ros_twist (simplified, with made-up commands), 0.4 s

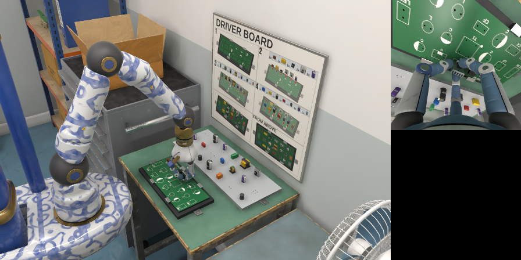R 435 33 31, 0 1 -100, -15 99 1, 15, tips 0 -15 146, 13 7 146, -14 8 146. Base. Camera 92 -901 879, 32 77 -55, 92 -38 -1

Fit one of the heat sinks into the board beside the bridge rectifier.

twist: {linear: {x: 0.000, y: 0.000, z: 0.000}, angular: {x: 0.00, y: 0.00, z: 0.00}}
gripper: {position: 0.021}
thumb: {thumb_x: 0.000, thumb_y: -0.012, thumb_z: 0.001}
index: {index_x: 0.011, index_y: 0.006, index_z: 0.002}
middle: {middle_x: -0.011, middle_y: 0.006, middle_z: 0.001}
cmd_vel: {linear: {x: 0.000, y: 0.000}, angular: {z: 0.000}}
